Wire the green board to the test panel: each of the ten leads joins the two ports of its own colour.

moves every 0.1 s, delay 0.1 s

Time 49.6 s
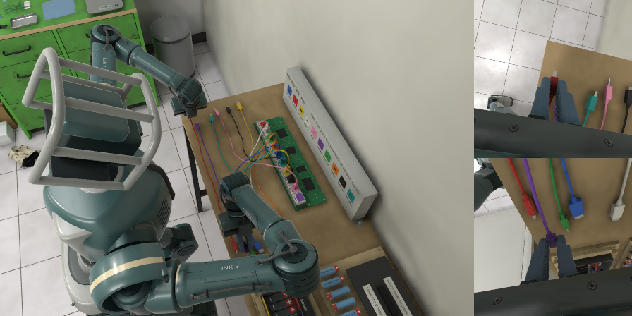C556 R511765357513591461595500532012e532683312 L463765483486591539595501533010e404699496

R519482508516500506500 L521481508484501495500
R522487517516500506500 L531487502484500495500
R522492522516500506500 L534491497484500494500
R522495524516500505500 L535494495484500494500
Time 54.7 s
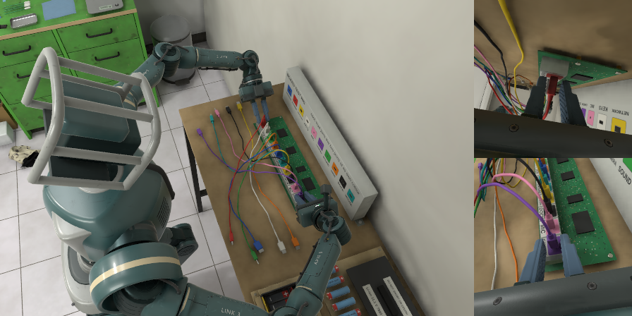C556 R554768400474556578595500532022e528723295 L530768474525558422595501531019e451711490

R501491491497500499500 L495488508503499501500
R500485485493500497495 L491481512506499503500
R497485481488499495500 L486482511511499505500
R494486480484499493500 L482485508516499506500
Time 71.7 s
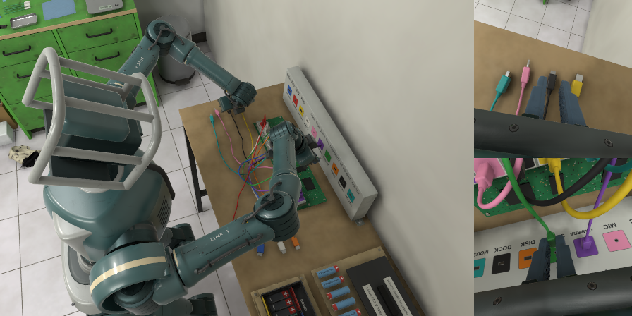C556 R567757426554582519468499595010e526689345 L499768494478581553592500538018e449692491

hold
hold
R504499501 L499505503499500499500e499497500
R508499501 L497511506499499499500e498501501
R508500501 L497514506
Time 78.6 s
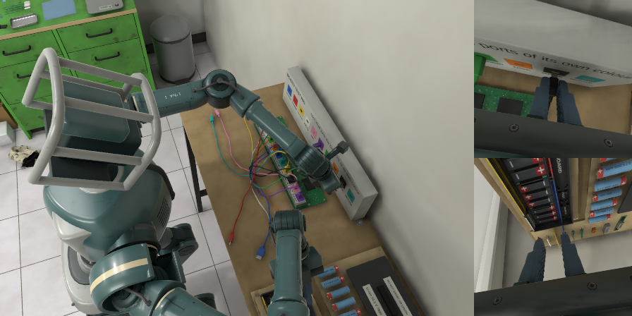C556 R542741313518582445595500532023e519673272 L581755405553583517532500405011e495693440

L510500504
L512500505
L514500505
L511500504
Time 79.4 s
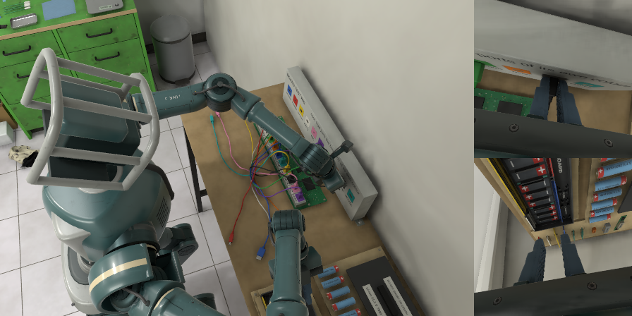C556 R542741313518582445595500532023e519673272 L583755405551584517532500405011e495694438

L498500499
hold
hold
L498500499500500500510
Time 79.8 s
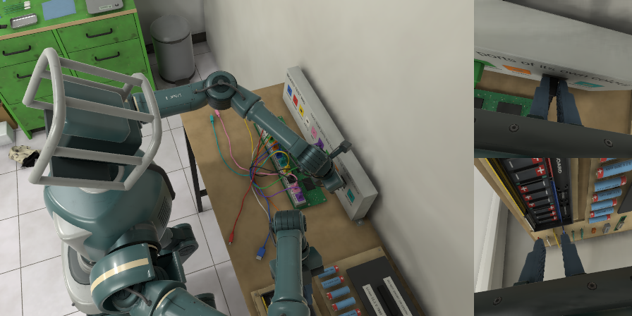C556 R543741313518582445595500532023e519673272 L583756405553583518532500405011e495693439

hold
hold
hold
L499499500
L494491500500498500500
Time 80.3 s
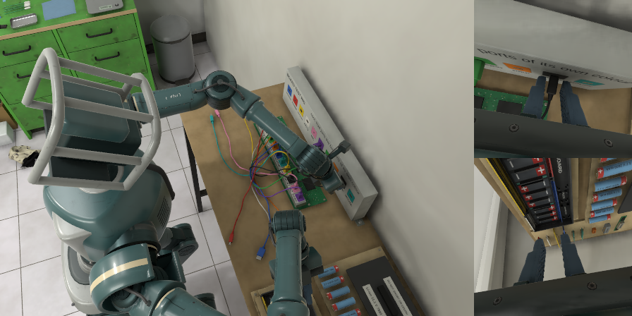C556 R542741313518582445595500532023e519673272 L582756405553583518532500405021e495693440

L488483501500495500500
L481481502500490500500
L477483504500484500500
L474486506501482501500
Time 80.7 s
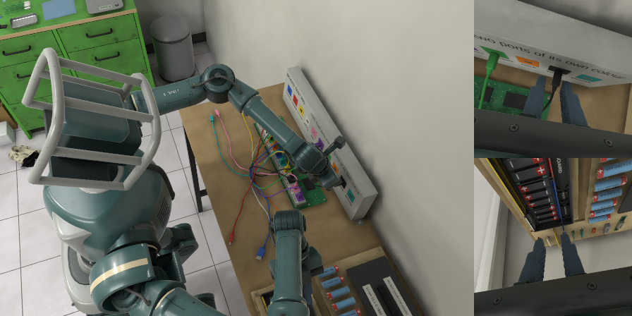C556 R542741313518582445595500532023e519673272 L578751405552583520537500407021e494688442

L473489507501482501500
L472491509500482500500
L472493509500482500500
L471494509501482500500
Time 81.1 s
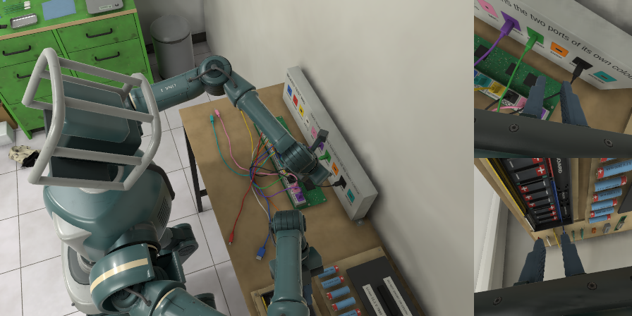C556 R542741313518582445595500532023e519673272 L565744409543583535563500423021e492683444

L471495509501482500500
L471495510500482500500
L471497510500482500500
L472498510500482501500
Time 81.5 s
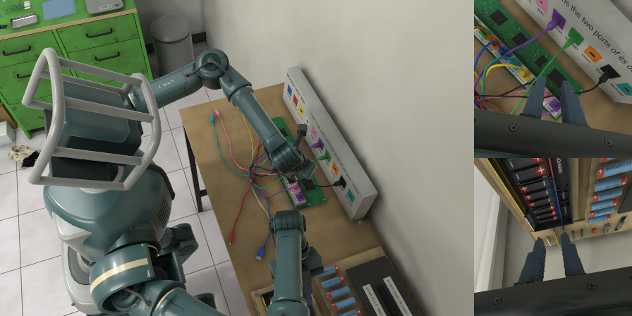C556 R542741313518582445595500532023e519673272 L552742413532583546582500443021e491679446

L472498510500482501500
L471498511501482500500
L471498511501482500500e495489504
L471499511500482500500e494483502
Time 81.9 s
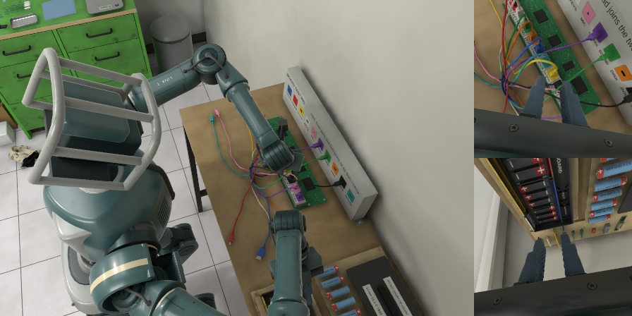C556 R542741313518582445595500532023e519673272 L539741418518582554595500468021e489678449

L471500511500482500500e493483502
L471500511500482500500e493485503
L471500510500481500500e493491506
L471500510500481501500e493493508
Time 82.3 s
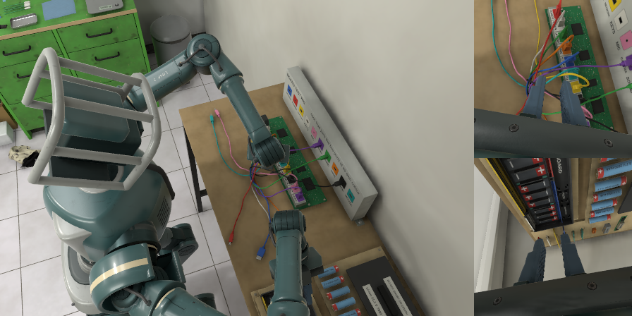C556 R542741313518582445595500532023e519673272 L526740423503582557600500495021e486671451

L472500511500482501500e491488506
L472500511501483500500e491489507
L474501510501484500500e491496512
L484501507500490500500e495499508
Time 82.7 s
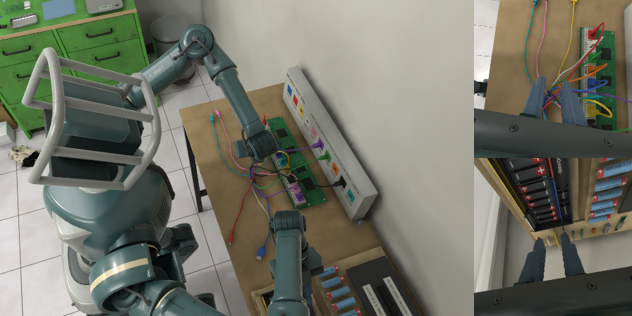C556 R542741313518582445595500532023e519673272 L514740428487582556597500523021e482667454

hold
hold
hold
hold
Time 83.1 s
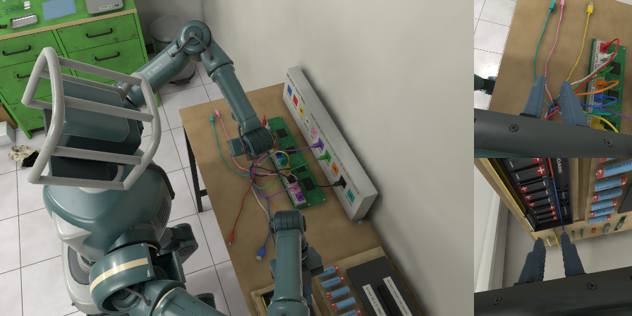C556 R542741313518582445595500532023e519673272 L510741429482582555595500531021e481666456

hold
B500501500
B500504500
B500508500
B500512500
B500517500
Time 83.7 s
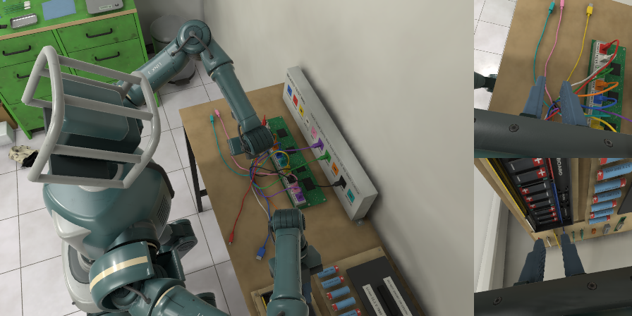C556 R542741314518582445595500532023e518673274 L509741431482582555595500531021e480666458

B500521500
B499524500
B499527500
B499529500
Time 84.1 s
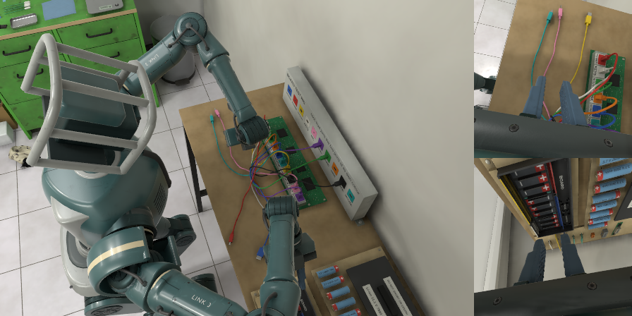C556 R540741321518582445595500532023e515673282 L507741438482582555595500531021e477666466

B500532500
B500534501
B499535501
B499536500
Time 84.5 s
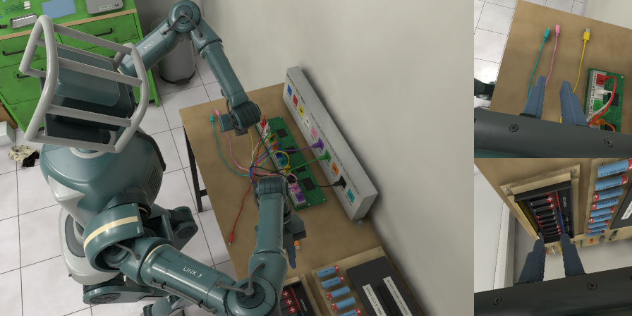C556 R534741336518582445595500532023e511673296 L502741453482582555595500531021e473666480

B499537500
L500500500 B499537500
B499536500
B500535500
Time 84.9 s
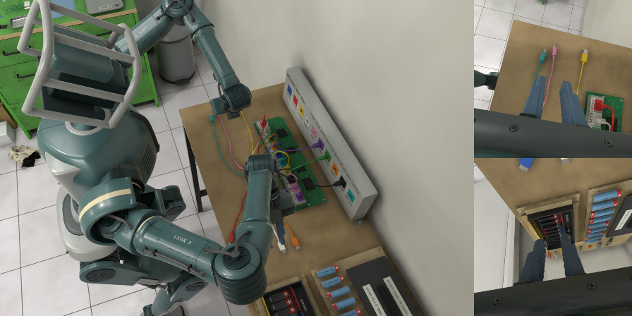C556 R529741350518582445595500532023e505673311 L497741466482582555595500531021e467666495

B500534500
B499532500
B499530501
B499527501
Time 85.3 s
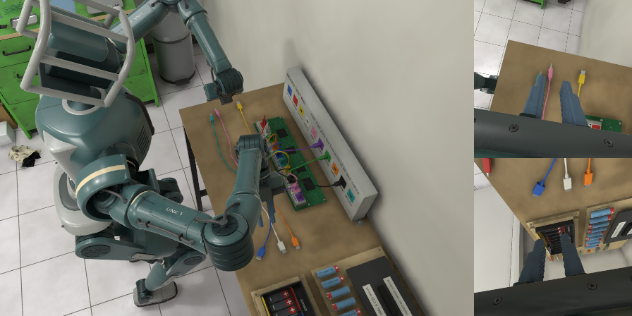C556 R524741366518582445595500532023e500673326 L491741483482582555595500531021e462666510

B500523500
B500520500
B500517500
B499513500
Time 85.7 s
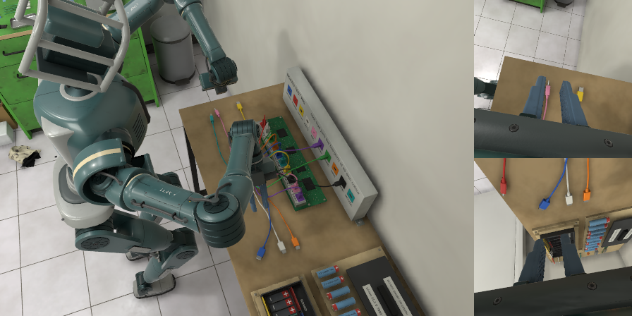C556 R520741376518582445595500532023e497673336 L487741493482582555595500531021e458666520

B499508500
B500504500
hold
hold
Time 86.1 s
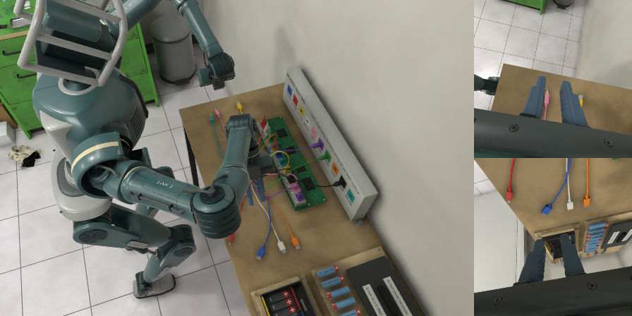C556 R519741380518582445595500532023e495673340 L485741497482582555595500531021e457666524

hold
hold
hold
R490502495500505500494 L499510497494501498492
R480504490500510500500 L498520493487503497500
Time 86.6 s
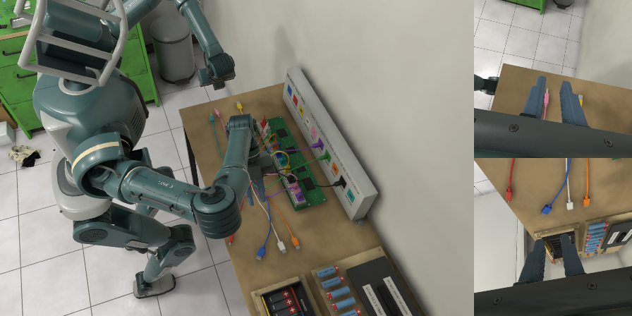C556 R519741380518582445595500532023e495673340 L486741497482582555595500531021e457666524

R473511488500514500500 L498525492484504496500
R471519487500517500500 L498526492483504495500
R475527488500518500500 L498527491482503495500
R480534491500518500500 L497526491482503496500
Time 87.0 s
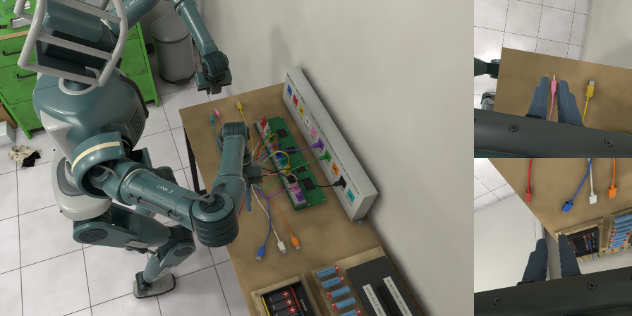C556 R508746375507582443599500512017e494676336 L485751493490593536596501526013e453672533

R487538494500518500500e506515502 L497526492483504496500
R493537496500517500500e507514505 L498526492484504495500
R496531498500513500500 L498524492486503496500
R498524499501508500500 L498520493489502498500
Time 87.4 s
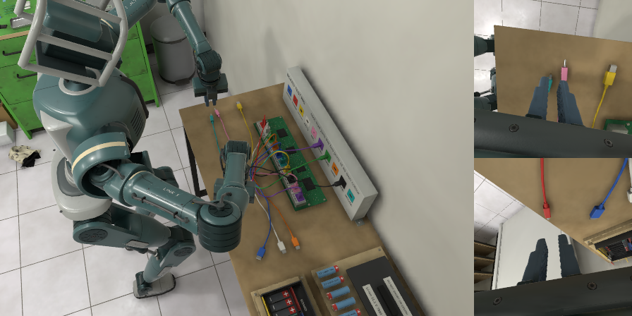C556 R501762372491582443599500485017e497683337 L484763490498599510598500521013e447682543

R500513500501504500500 L499512496494501499500
hold
hold
hold
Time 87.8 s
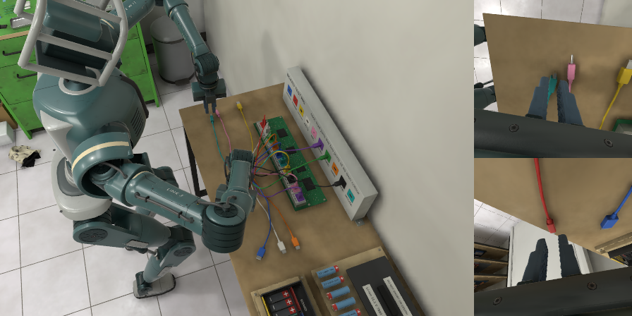C556 R501768372487582444597500477017e498687338 L483768488500600500598500519013e445686546

R499509496 L500509505
R498517492e498512493 L500517508500501499500
R498518493e498516493 L500518506
R500514496 L500514503
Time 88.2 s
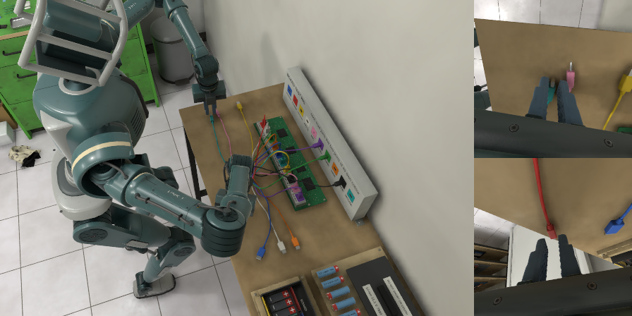C556 R500773370487582444597500477017e497689337 L483773490500600500598500518013e444688547

R500508499 L500508501
R500503500
L500500500
R500500500500500500483 L500500500500500500486
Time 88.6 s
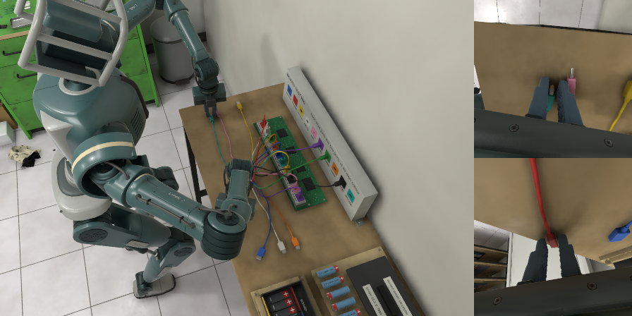C556 R500776369487582444597500477017e498692336 L483776490500600500598500518013e445690547

hold
hold
hold
hold
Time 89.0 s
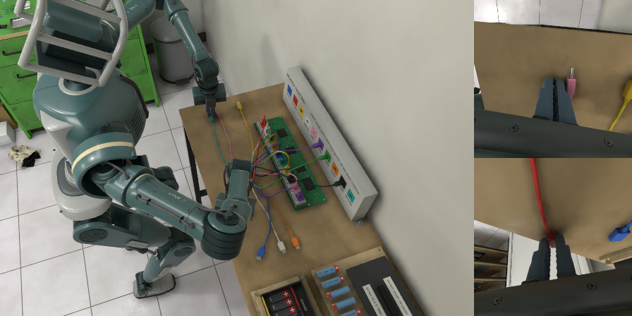C556 R500776369487582444597500477010e498692336 L483776490500600500598500518003e445690547

hold
R500489500500499500500
R501477502500496500500
R502469507500491500500
R503464511500486500500
